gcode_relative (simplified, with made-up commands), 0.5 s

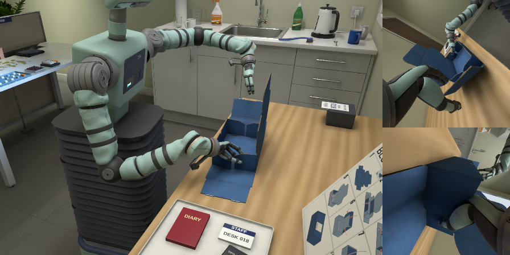R 550 -126 44, 84 -1 -54, 7 99 9, 0, tips 13 31 104, 17 41 105, 3 44 105. L 540 245 164, 25 -14 -96, -13 98 -18, 53, tips 13 -7 105, 18 -72 105, 4 -72 105. Base. Camera 615 -1030 658, -23 85 -48, 97 26 -1

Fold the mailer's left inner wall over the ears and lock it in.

T1 G91 G1 X-0.1 Y0.1 Z0.6
T2 G91 G1 X5.1 Y-23.5 Z-57.3 A-1.2 B-1.9 C-5.8 S52.6
